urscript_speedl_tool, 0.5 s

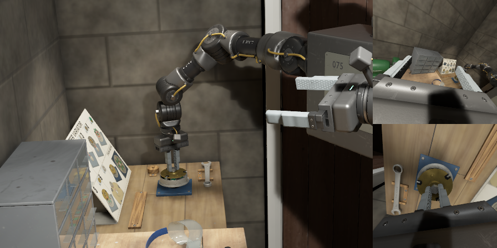R -90 781 1929, 0 100 0, -87 0 -50, 18. L 154 269 932, -83 7 56, 53 -22 82, 110. Base. Camera 865, -2 31 95, 100 6 0

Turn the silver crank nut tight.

speedl(in_tool([0.000, 0.001, 0.001, 0.00, 0.00, 0.01]), a=5) # right
rq_move(179) # right
speedl(in_tool([0.000, 0.000, 0.000, 0.00, 0.00, 0.00]), a=5) # left
rq_move(0) # left
set_base([0.000, 0.000, 0.000])
